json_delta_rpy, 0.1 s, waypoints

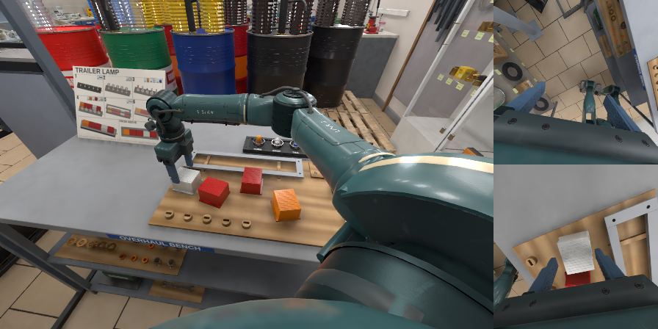R 560 -189 76, 0 0 -100, 55 -83 0, 70. L 401 361 356, 0 -1 -100, 0 -100 1, 110. Base. Head -40 40. Camera 94 -55 475, 58 -49 -65, -64 -77 0

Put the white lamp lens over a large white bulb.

{"right": {"position": {"x": -1.1, "y": -2.9, "z": -13.2}}, "left": {"position": {"x": -0.3, "y": -0.1, "z": 0.3}, "rotation": {"roll": 0.7, "pitch": 0.0, "yaw": 0.1}}, "head": {"pan": 0.7, "tilt": -0.2}}
